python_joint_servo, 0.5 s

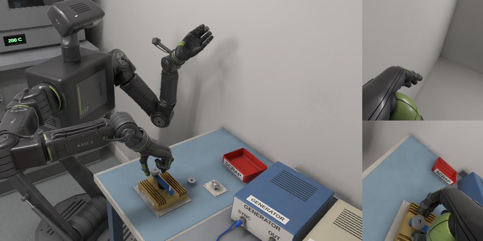R joints 104 57 -95 110 102 -57 -5, 459 -160 72, 0 -1 -100, 54 84 0, 34, tips 15 23 124, 23 71 125, 6 72 126, -10 41 64, -22 40 58. L joints 35 15 1 138 32 -36 70, 418 143 393, 44 -83 33, -48 -53 -70, 96, tips 15 12 123, 21 -106 124, 4 -106 125, -13 -107 122, -28 -104 102. Torso joints 295. Base. Camera 860 -874 756, -35 78 -52, 90 44 5
right.servo_j([1.814, 1.001, -1.660, 1.928, 1.785, -0.994, -0.096])
right.gripper.move(0.034)
right.move_thumb(0.015, 0.023, 0.124)
right.move_index(0.023, 0.071, 0.125)
right.move_middle(0.006, 0.072, 0.126)
right.move_ring(-0.010, 0.041, 0.064)
right.move_little(-0.022, 0.040, 0.058)
left.servo_j([0.614, 0.257, 0.025, 2.409, 0.557, -0.630, 1.214])
left.gripper.move(0.096)
left.move_thumb(0.015, 0.012, 0.123)
left.move_index(0.021, -0.106, 0.124)
left.move_middle(0.004, -0.106, 0.125)
left.move_ring(-0.013, -0.107, 0.122)
left.move_little(-0.028, -0.104, 0.102)
torso.move(0.295)
base.move(0.000, 0.000, 0.000)

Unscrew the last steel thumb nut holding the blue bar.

right.servo_j([1.966, 0.898, -1.802, 2.157, 1.222, -1.233, 1.208])
right.move_thumb(0.015, 0.022, 0.124)
right.move_ring(-0.010, 0.040, 0.066)
right.move_little(-0.021, 0.040, 0.058)
left.servo_j([0.611, 0.258, 0.025, 2.408, 0.558, -0.627, 1.213])
